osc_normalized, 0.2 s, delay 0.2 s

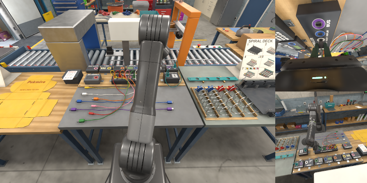R 629 -23 927, -1 64 -77, -100 -2 0, 17. Base. Head 0 45. Camera -86 -1 1452, 71 0 -71, 0 -100 0

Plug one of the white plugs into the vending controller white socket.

[-0.002, 0.003, -0.056, 0.005, -0.002, 0.000, 1.00, 0.000, 0.000, 0.000, 0.000, 0.000]
